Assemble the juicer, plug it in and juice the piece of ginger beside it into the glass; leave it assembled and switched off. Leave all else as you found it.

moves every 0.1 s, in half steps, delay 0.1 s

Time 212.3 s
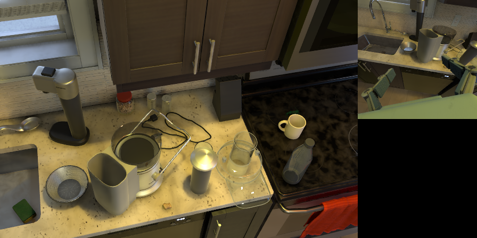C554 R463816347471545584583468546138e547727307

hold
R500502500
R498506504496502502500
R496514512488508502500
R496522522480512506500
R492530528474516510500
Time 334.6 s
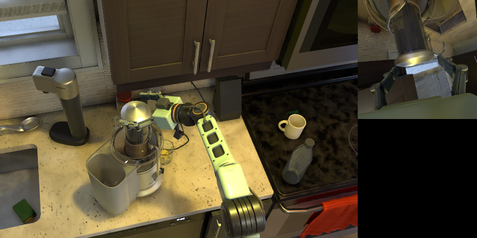C554 R476773460420544541455501411120e551730346

hold
hold
hold
hold
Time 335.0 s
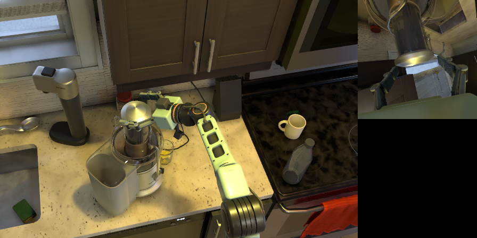C554 R476773460420544541455501411120e551730346

hold
hold
hold
hold
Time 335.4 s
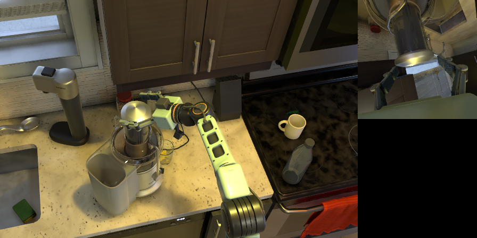C554 R476773460420544541455501411120e551730346

hold
hold
R538490480
R578480460
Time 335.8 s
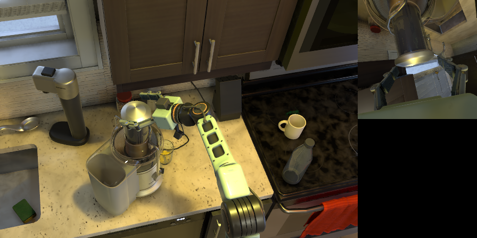C554 R476773460420544541455501411120e551730346

R600482452498498502500
R596502456494496502460
R586542468488494502460
R582576474482492504460
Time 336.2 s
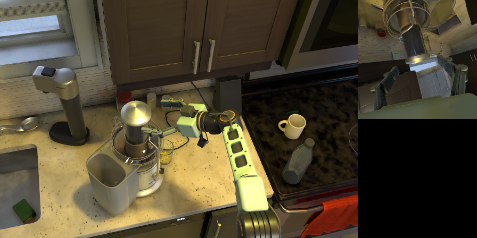C554 R495771451419544540455499410119e559728337

R576594480478492504460
R572602484476490504460
R562608488474488506460
R552610496474488506460e482532600
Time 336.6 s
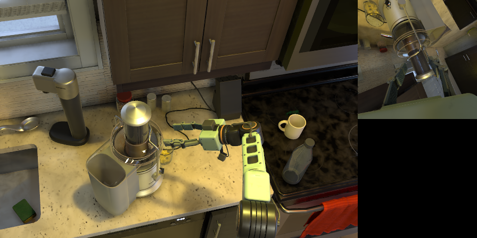C554 R513792445415546527462483409063e559729343

R538616506472488506470
R526620512470488508500
R514620522468488508500
R502618526470488508500
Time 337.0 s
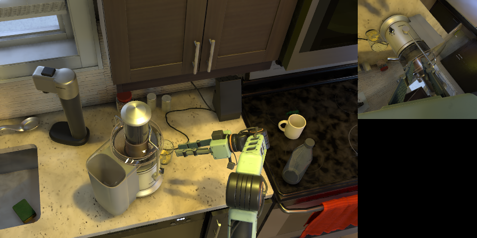C554 R521817447411544509472461412026e556738367

R494620528470488508500
R490618532468488508500
R488616534468488508500
R488618532470490508500
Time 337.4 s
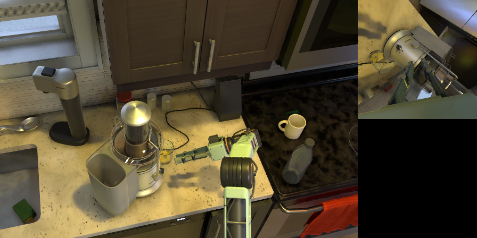C554 R520843453408539489484440422026e557760393

R488618532470490508500
R490608530472490506500
R494568518482494504500
R496522506
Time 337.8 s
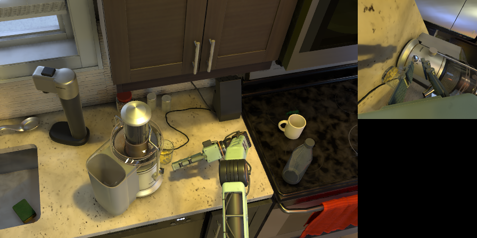C554 R517867460408530473494424436026e560791410

hold
hold
R500500502
hold
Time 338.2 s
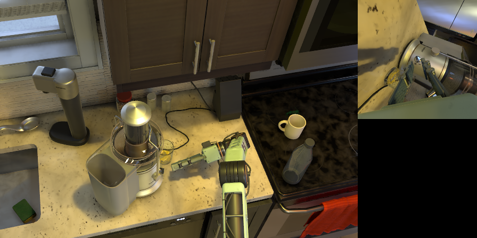C554 R517867460408529474494423436026e561795411

hold
R500498502
hold
hold
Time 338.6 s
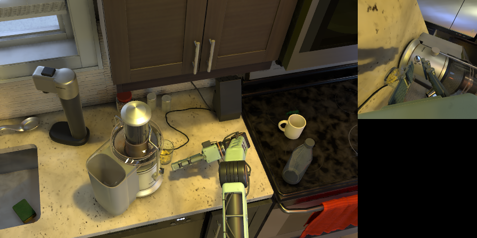C554 R517867460408529474494423436026e561795411

hold
hold
hold
hold
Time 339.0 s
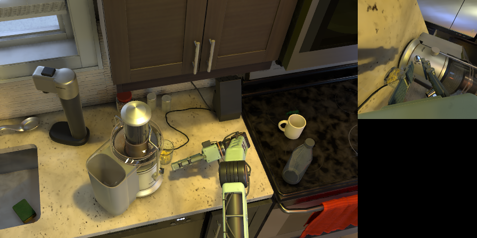C554 R517867460408529474494423436026e561795411

hold
hold
hold
hold
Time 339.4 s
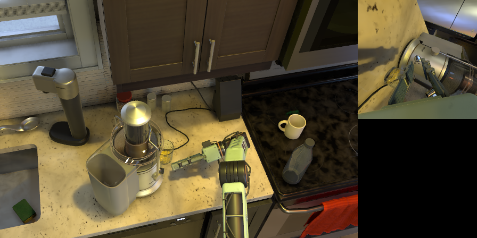C554 R517867460408529474494423436026e561795411

hold
hold
hold
hold
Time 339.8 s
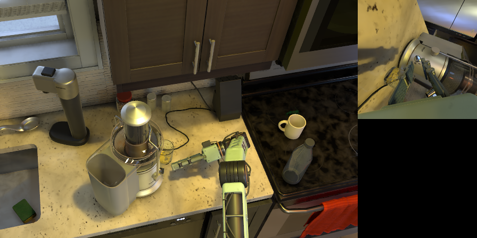C554 R517867460408529474494423436026e561795411

hold
hold
hold
hold
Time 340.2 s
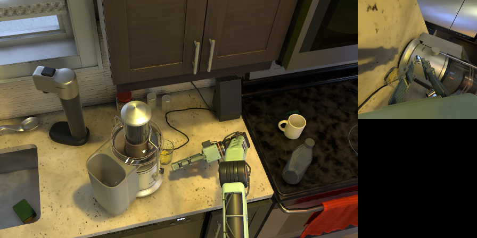C554 R517867460408529474494423436026e561795411

hold
hold
hold
hold
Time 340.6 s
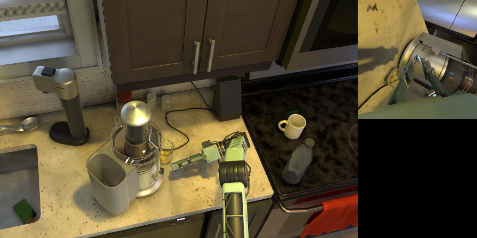C554 R517867460408529474494423436026e561795411

hold
hold
hold
hold
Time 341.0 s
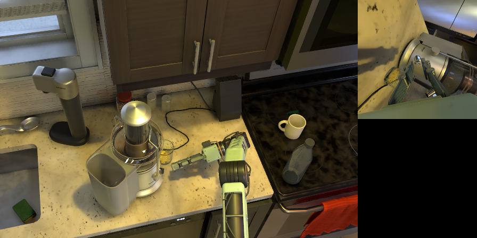C554 R517867460408529474494423436026e561795411

hold
hold
hold
hold
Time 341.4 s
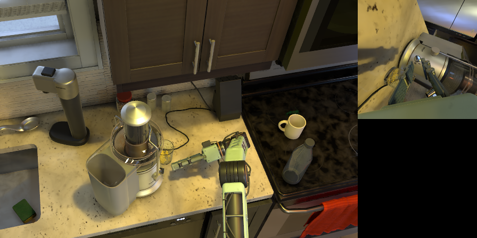C554 R517867460408529474494423436026e561795411

hold
hold
hold
hold
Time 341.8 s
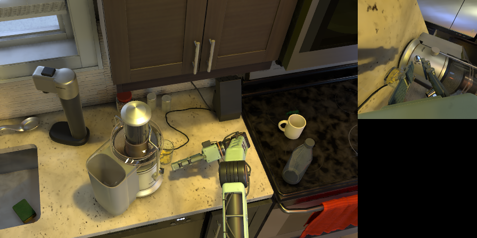C554 R517867460408529474494423436026e561795411

hold
hold
hold
hold
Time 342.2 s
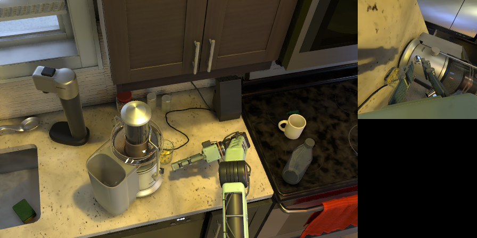C554 R517867460408529474494423436026e561795411

hold
hold
hold
hold
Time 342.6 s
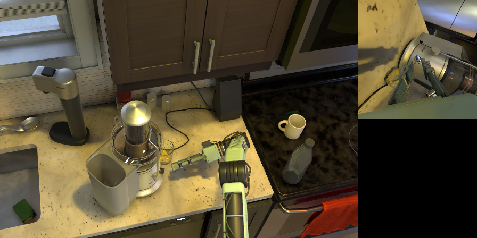C554 R517867460408529474494423436026e561795411

hold
hold
hold
hold
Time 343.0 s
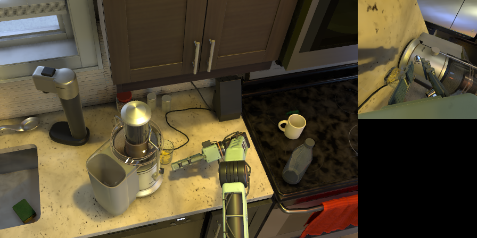C554 R517867460408529474494423436026e561795411

hold
hold
hold
hold
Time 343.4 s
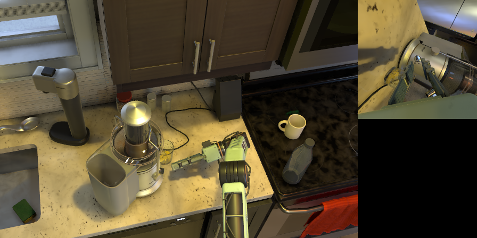C554 R517867460408529474494423436026e561795411

hold
hold
hold
hold
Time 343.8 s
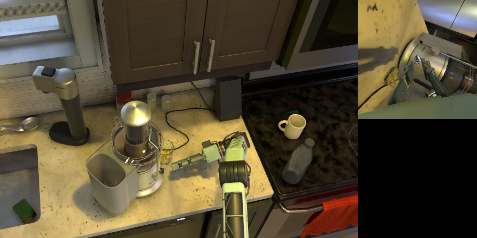C554 R517867460408529474494423436026e561795411

hold
hold
hold
hold
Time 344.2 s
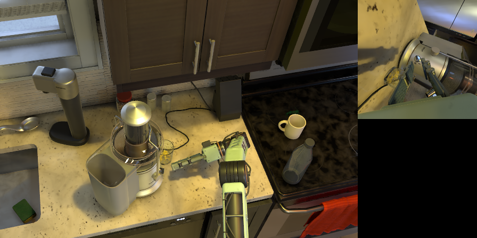C554 R517867460408529474494423436026e561795411

hold
hold
hold
hold
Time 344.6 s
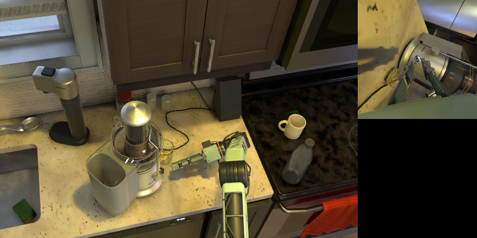C554 R517867460408529474494423436026e561795411

hold
hold
hold
hold
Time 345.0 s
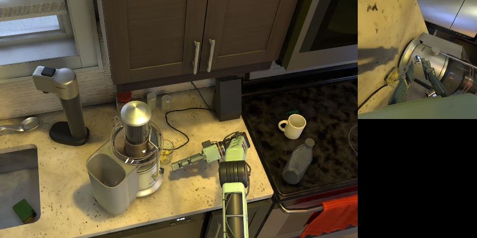C554 R517867460408529474494423436026e561795411

hold
hold
hold
hold
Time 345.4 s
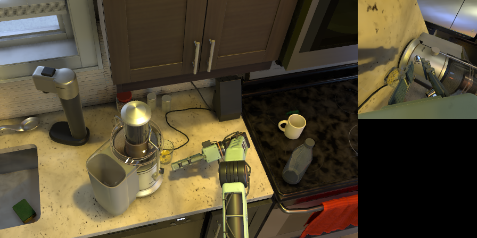C554 R517867460408529474494423436026e561795411

hold
hold
hold
hold
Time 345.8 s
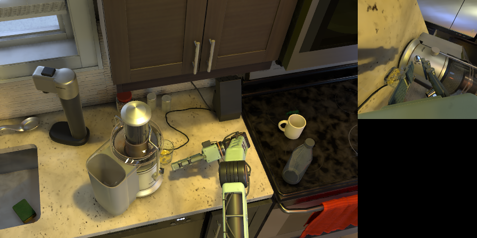C554 R517867460408529474494423436026e561795411

hold
hold
hold
hold
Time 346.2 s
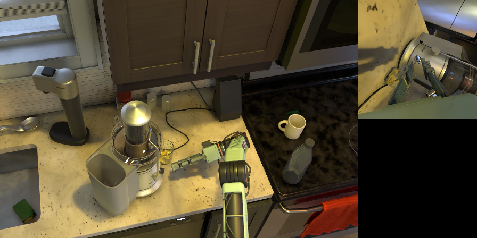C554 R517867460408529474494423436026e561795411

R478512492500500500493
R456522484
R450522482
R464514488
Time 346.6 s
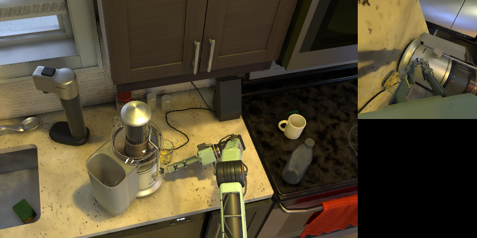C554 R513869459408529474494423436019e558795411

R482506494
hold
R500500500500502500500
R500500502500502500481
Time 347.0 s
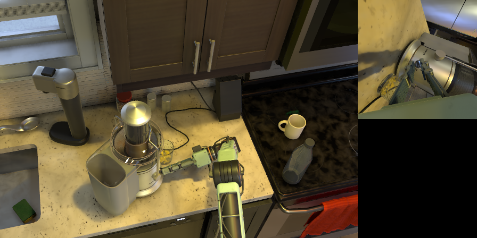C554 R508871457408529474494423436019e556794410

hold
R500500500
hold
hold
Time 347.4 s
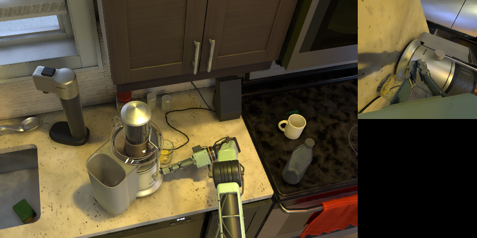C554 R507871457408529475494423436007e556794410

hold
hold
hold
hold
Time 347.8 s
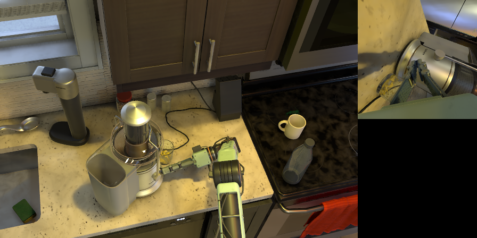C554 R507871457408529475494423436006e556794410

hold
hold
R502502500524500496500
R502502500548500494500
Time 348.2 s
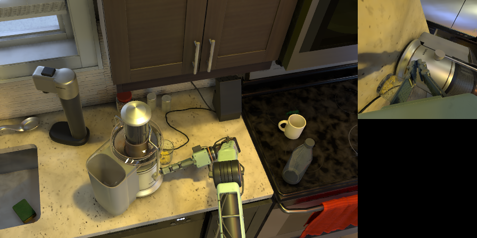C554 R507871457408529475494423436006e556794410

R502502500558500492500
R502502498560500492500
R502502498560500492500
R502502498558498492500
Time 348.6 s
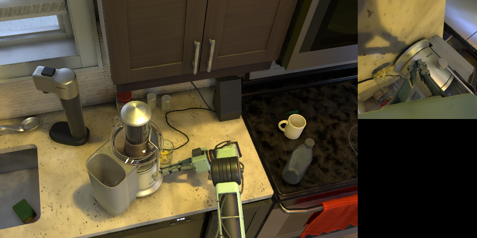C554 R507870457409540489490454412006e552780405

R502502498556498494500
R502502498552498494515
R502502500532498494500
R502502500512498498500
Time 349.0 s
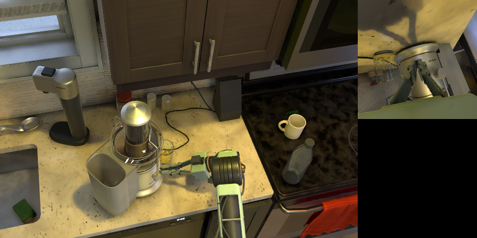C554 R507870456411545509489498401009e551770400

R500500500
hold
hold
hold
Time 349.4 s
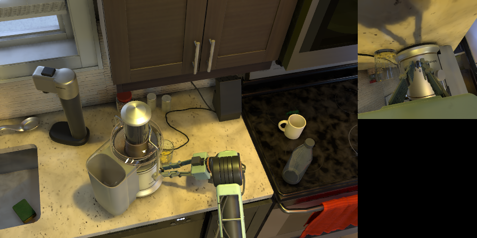C554 R508871456411545509490500401022e551769399

hold
R498502498
hold
hold
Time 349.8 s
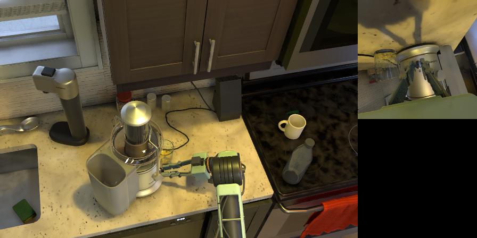C554 R507871456411545509490500400022e551769399

hold
hold
hold
hold
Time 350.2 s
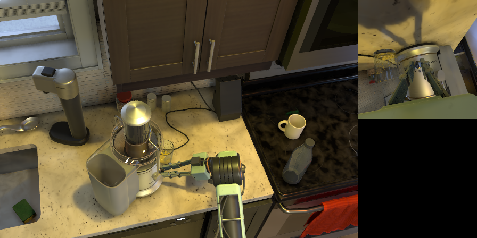C554 R507871456411545509490500400022e551770399

R532484496
R564466494500500500540
R580458494500502500540e526478488
R576460492500500500540
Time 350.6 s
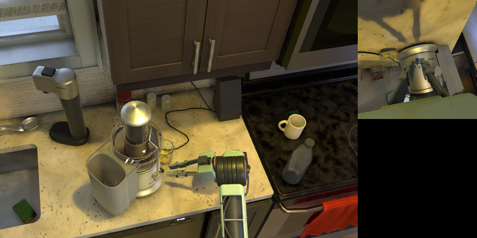C554 R516866455411545509490500401026e554767398

R572462492500498500540
R570464494500500500537
R544478496
hold
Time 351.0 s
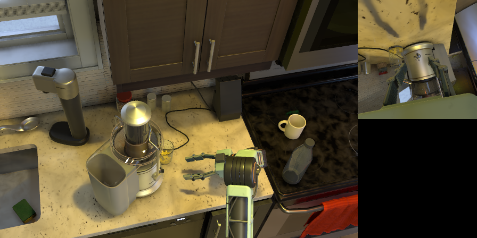C554 R531858453412546510489500401078e560763396

hold
hold
hold
hold
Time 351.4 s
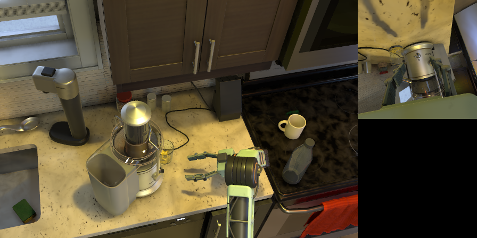C554 R532858453412546510489500401080e561763395

hold
hold
hold
hold
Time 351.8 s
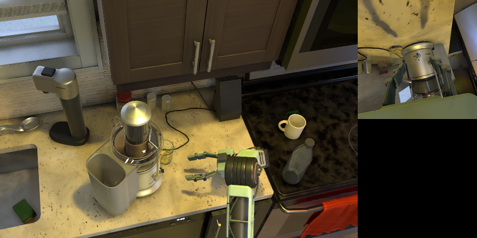C554 R532858453412546510489500401080e561763395

hold
hold
hold
hold
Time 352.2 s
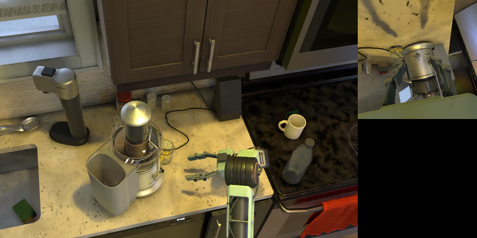C554 R532858453412546510489500401080e561763395

hold
hold
hold
hold
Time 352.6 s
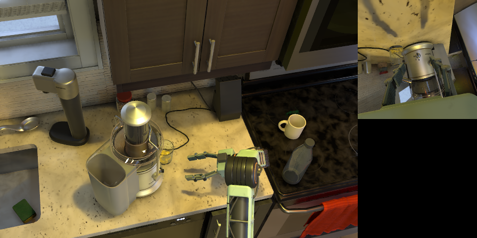C554 R532858453412546510489500401080e561763395

hold
hold
hold
hold
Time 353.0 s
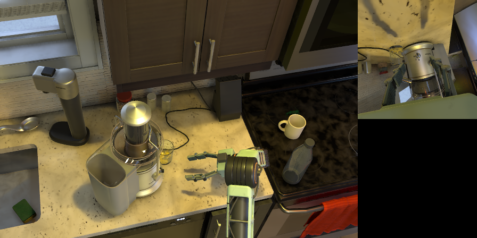C554 R532858453412546510489500401080e561763395

hold
hold
hold
hold
